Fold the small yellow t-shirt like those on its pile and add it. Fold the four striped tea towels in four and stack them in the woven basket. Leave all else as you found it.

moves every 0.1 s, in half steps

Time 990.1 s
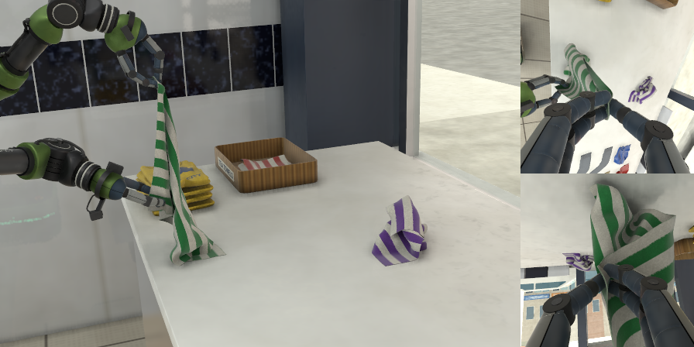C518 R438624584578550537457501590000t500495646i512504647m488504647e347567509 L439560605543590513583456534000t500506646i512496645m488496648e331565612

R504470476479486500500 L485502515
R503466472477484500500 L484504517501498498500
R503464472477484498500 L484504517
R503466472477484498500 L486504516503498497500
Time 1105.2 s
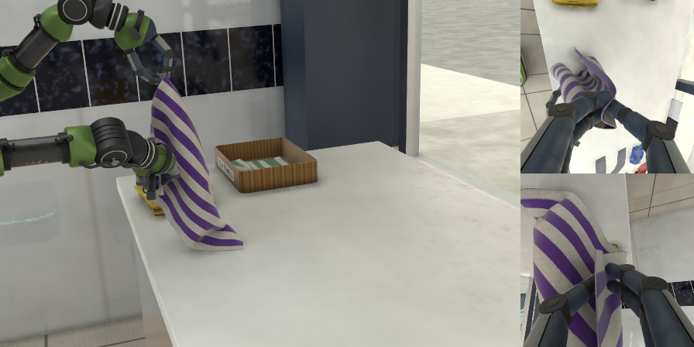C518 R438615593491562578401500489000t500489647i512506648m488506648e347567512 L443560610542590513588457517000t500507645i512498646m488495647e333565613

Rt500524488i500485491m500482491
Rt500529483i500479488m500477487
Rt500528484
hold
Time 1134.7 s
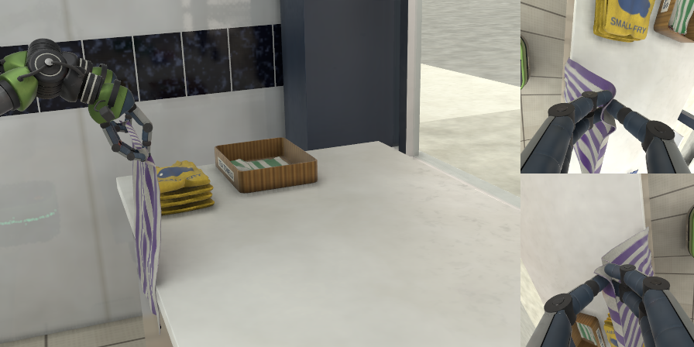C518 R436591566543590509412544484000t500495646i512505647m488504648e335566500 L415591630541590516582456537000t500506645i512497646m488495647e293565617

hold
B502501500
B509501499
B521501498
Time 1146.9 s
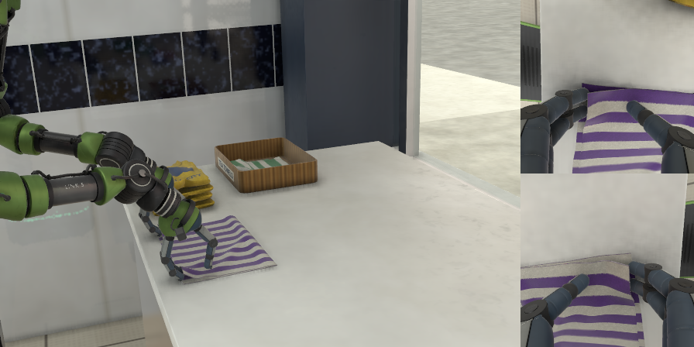C518 R456657569517598505404517478051t500467646i512535647m488534647e368584506 L434657633517598505590483540050t500535646i512468647m488468647e327584639

R491498498498500507500i500506500 L493496496498500507500t500507500
R491498498498500507500 L493498496498500507500i500496500m500496500
R491496498498500507500 L493496496498500507500
R491494498498500507500 L493494496498502507500
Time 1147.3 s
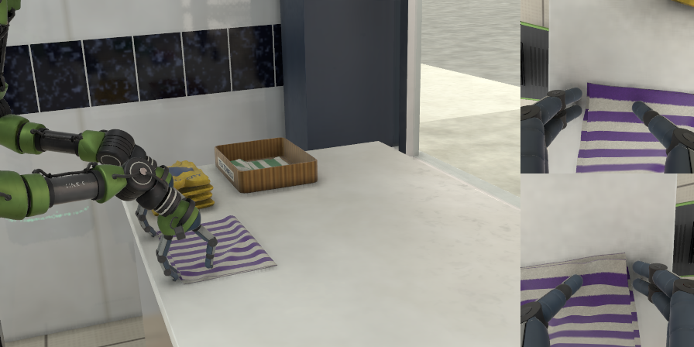C518 R455657569513599504404513477060t500461645i512538647m488538646e368584506 L433657632513599504591486540060t500539646i512462647m488462647e327584639

R491492498498500507500 L493492496498500507500
R491490498498500507500 L491490496498500507500
R491490498498500507500 L491490496498500507500
R491490498498500507500 L491488498498500507500
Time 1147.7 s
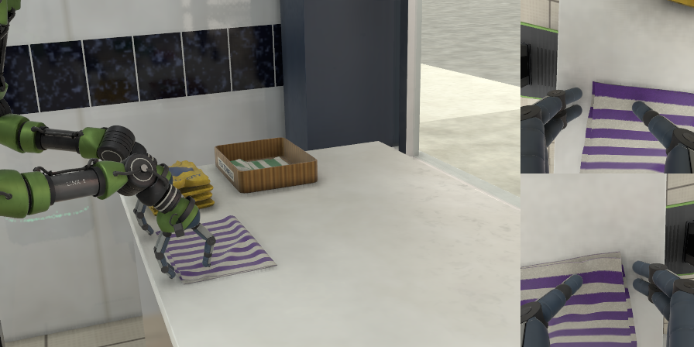C518 R453655568509600503403510477060t500461645i512538647m488538646e369584506 L431655632509600503591490540060t500539646i512462647m488462647e327584639

R491490498498500507500 L493490496498500507500
R491488498498500507500 L493488496498500507500
R491488498498500507500 L493490496498500507500
R491488496498500507500 L493488496498500507500
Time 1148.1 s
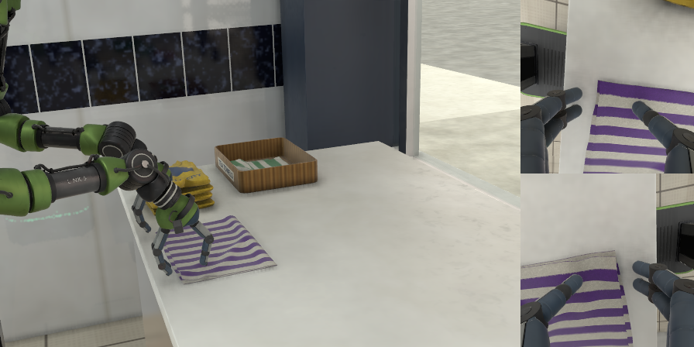C518 R452654568506600501403506477060t500461645i512538647m488538646e369584506 L430654631506600502591494540060t500539646i512462647m488462647e327584639

R493488496498500507500 L491488498498500507500
R491488498498500507500 L491488496498500507500
R493488498498500507500 L491488498498500507500
R493488498498500507500 L493488498498500507500
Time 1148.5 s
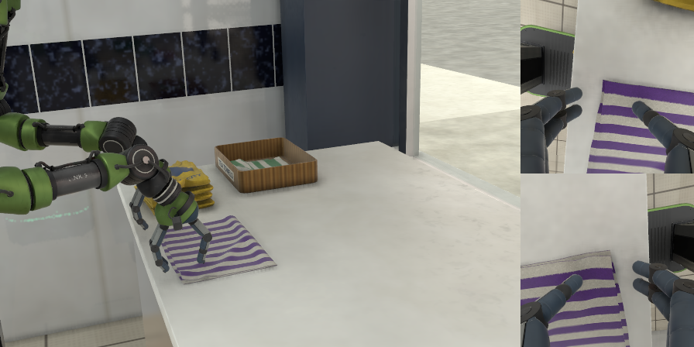C518 R451652568502600500403502477060t500461645i512538647m488538646e369585507 L429652631502600501592498540060t500539646i512462647m488462647e327584638

L495490497
R496494499
hold
hold
hold
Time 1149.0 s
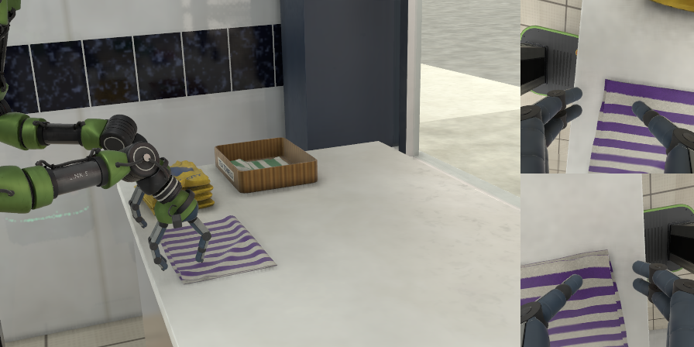C518 R450651568500600500403500477060t500461645i512538647m488538646e369585507 L428651631500600500592500540060t500539646i512462647m488462647e328584638

R517500508498502507500 L515502502498500507500
R534502517496504514500 L533502505497498511500
R549504526495508518500 L548504507494498516500
R556506530493508519500 L554504508495498518500
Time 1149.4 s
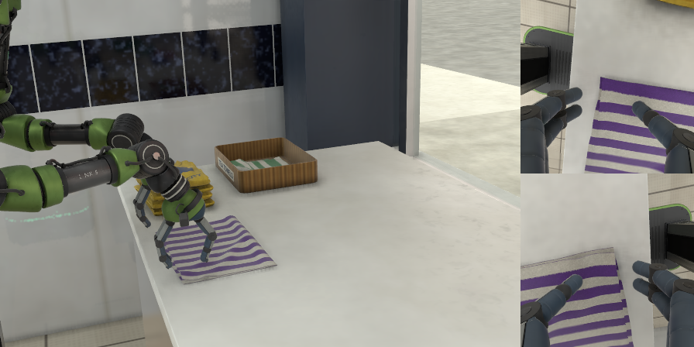C518 R454651569495600498402495479060t500461645i512538647m488538646e373587512 L432651631496600499591504541060t500539646i512462647m488462647e333586636

R557504532493510519500 L555506509493498521500
R556504530493510519500 L554504508493496521500
R554502530493510519500 L554504508493496521500
R551506527493508519500 L550506507495496520500
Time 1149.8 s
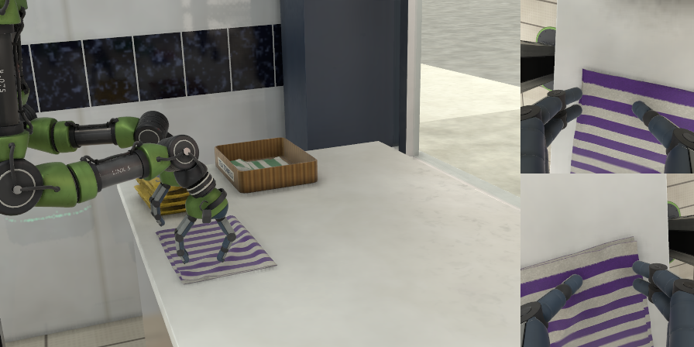C518 R463652574485599495403484484060t500461645i512538647m488538646e385589522 L440653632485599495590516542060t500539646i512462647m488462647e347589634

R539520520496506514500 L537520506
R522532512496504509500 L522532504498500509500
R509530504 L509530502
R501518502
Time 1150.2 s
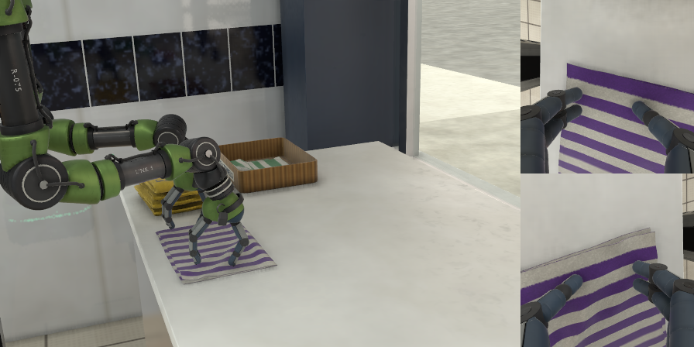C518 R468656577478597493403477488060t500461645i512538647m488538646e393590528 L445657633478597493588522542060t500539646i512462647m488462647e355590633

hold
Lt500501500
hold
Lt500501500
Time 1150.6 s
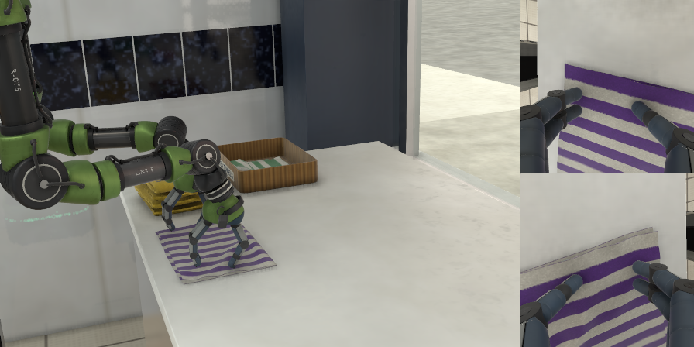C518 R468657577478597493403477488060t500461645i512538647m488538646e393590528 L445657633479598493588522542059t500538645i512462647m488462647e356590633

hold
Rt500499500 L498502499t500502500
R509500502 L496502495498498501500
R524500506502500499500 L495502491496498499500
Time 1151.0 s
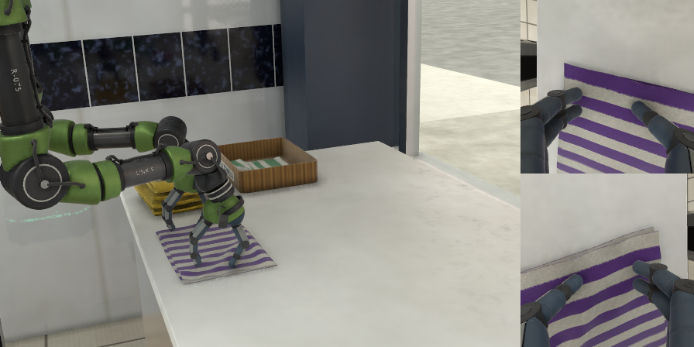C518 R468657577478597493403477488060t500462645i512538647m488538646e393590528 L445657633479598493588522542059t500538645i512462647m488462647e356590633

R543500511504500501500 L492502488494496500500t500502500
R551500512 L491504484494496500500
R556500515504500501500 L491504482492496500500
R557500517504500501500t500498501 L490504480491496498500t500501501
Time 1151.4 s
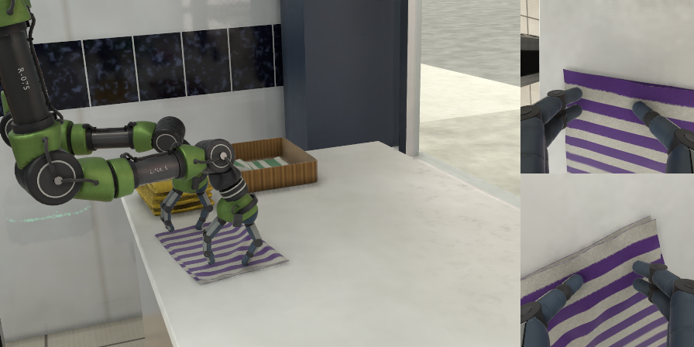C518 R476657579478597495403477487059t500462645i512538647m488538646e399589532 L445657631480597490587523543060t500539645i512462647m488462647e355590633

R557498519504500501500 L492504477491496498500
R555498520504500501500 L491504476491496498500
R554500522504500501500 L493504475490496501500
R555500524504500501500t500498500 L495504474490496501500
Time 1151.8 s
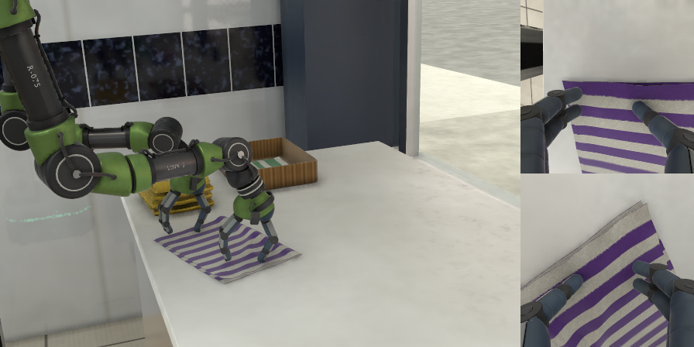C518 R485657583477597498404477487060t500461646i512538647m488538646e407588536 L444657628482597485587523544060t500539646i512462647m488462647e353589633

R553500526504500501500 L496504472490496501500
R553500526504500501500t500497500 L498504470489496499500
R550500530504500501500 L495504468489496499500
R547500534505500503500 L492504463489496499500
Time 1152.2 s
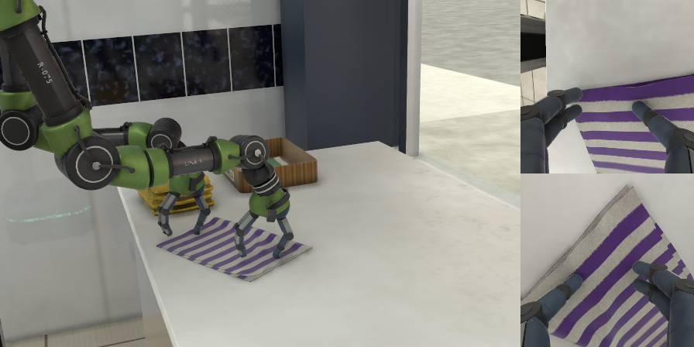C518 R493657587477597500404477486061t500461646i512538647m488538646e415586541 L444657623484597480586524545060t500539646i512462647m488462647e353589633

R541500540507500502500 L484504459487496499500
R536500546507500502500t500498500 L481504455487496499500
R529500550507500502500 L476504451485496500500
R524500554507500502500 L475504449485494500500
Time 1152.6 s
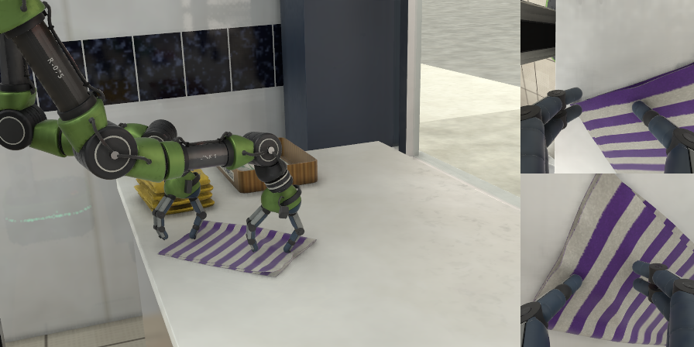C518 R499657594475597503404476485060t500461645i512538647m488538646e422583545 L442657616486596474585525546060t500539646i512462647m488462647e350589634

R516500556507500502500 L476504444485494500500
R513500559507500502500 L478504444485494500500t500502500
R506500559507500502500 L482504443485494500500
R502500560509500502500 L486504442484494501500
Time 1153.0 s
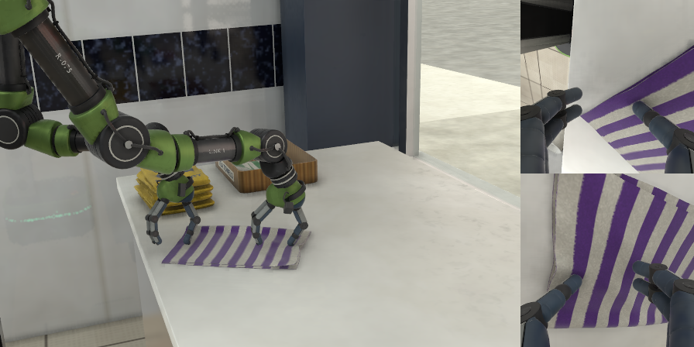C518 R501657603475596506404476485061t500460645i512538647m488538646e428579550 L440656608488594467584527547060t500539645i512462647m488462647e348589635

R496500559509500502500 L491504440484494501500
R494500558509500502500 L495504439484494501500
R490500559507500504500 L500504440485496500500
R485500558507500504500t500499500 L504504441485496500500
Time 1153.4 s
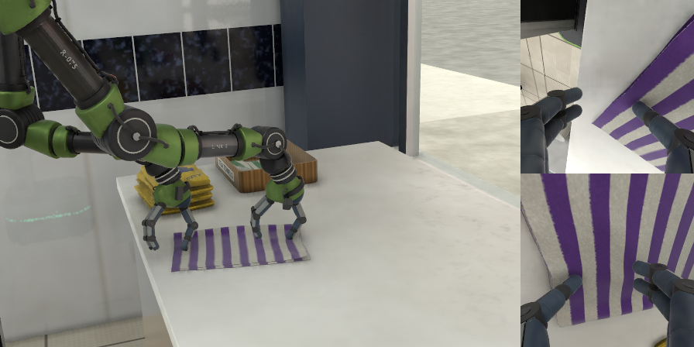C518 R501657612474596510404475484061t500460645i512538647m488538646e430577554 L439656599490591460583530547060t500539645i512462647m488462647e348589636

R485500548 L504504449487496499500
R488500530504500501500
L499506482t500502501
hold
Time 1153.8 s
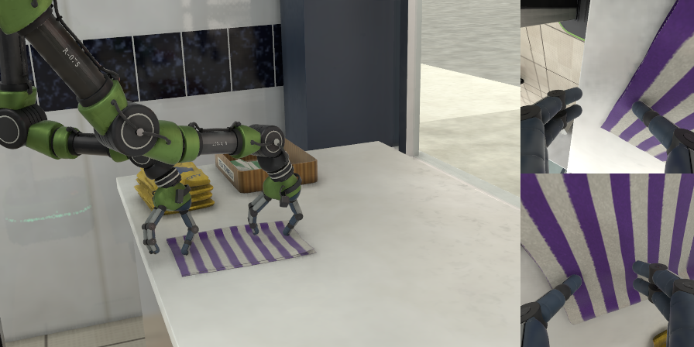C518 R499657618473595512405475483061t500460645i512538647m488538646e431576557 L441656594491589456583531547059t500539645i512462647m488462647e349589636

Rt500500501
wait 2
R499478488499496496500 L505484505506502500500
R496460478499494490500t500500499 L515466515512504497500
R494456464498492486500t500501499 L530462531517506493500
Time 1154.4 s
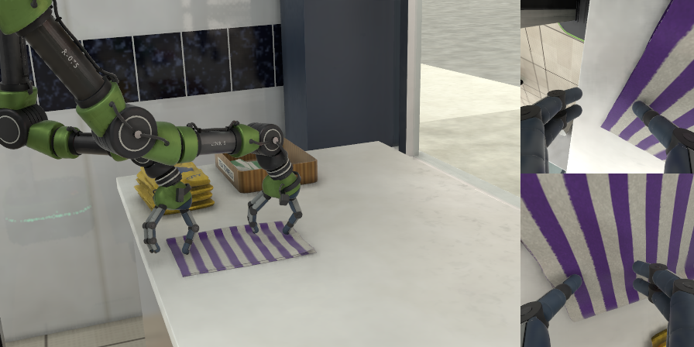C518 R499655617475596512404477482061t500460646i512538647m488538646e429577556 L441655595491590458583530547061t500540646i512462647m488462647e350589636

R489468453498492486500 L539470543517508493500t500500499
R485482448497492488500 L544486554519510493500
R485492446497494490500 L548494559517510493500t500499500
R485498446497494490500 L548500561517510493500t500499500
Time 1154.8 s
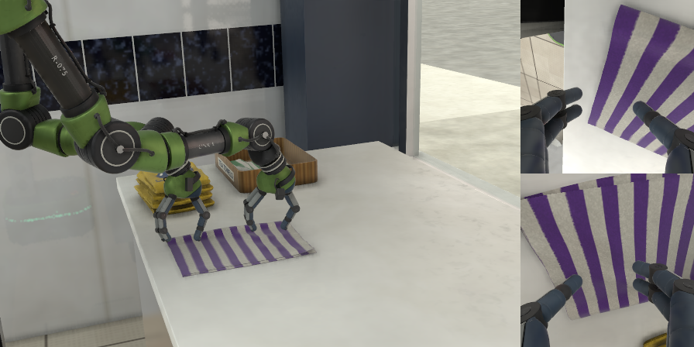C518 R498651609481598510404484478060t500461645i512538647m488538646e422582549 L448651602493594467586522546061t500540645i512462647m488462647e353589634

R486500444497494490500 L551500562517510493500
R486500444497494490500 L550502561517510493500
R484498444497494490500 L550502561519510493500
R477502448497492490500 L554506558519510493500
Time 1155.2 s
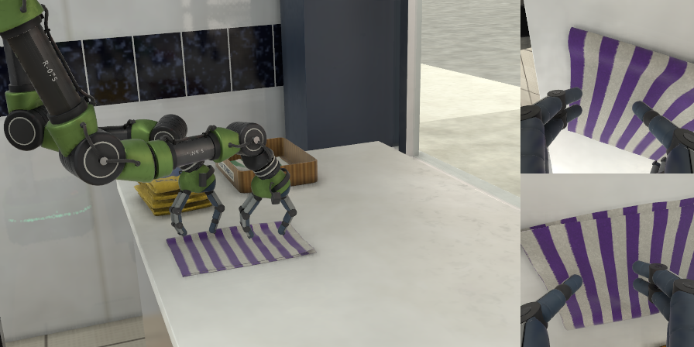C518 R496651601486599508404488475060t500461645i512538647m488538646e415585543 L456652612495597475589515542060t500539645i512462647m488462647e358590633

R470508452497492488500 L555510553519512493500
R465512458497494488500 L560514550519514493500
R459516460497494488500 L561516547519514493500
R458516462499494488500 L563516545519514493500
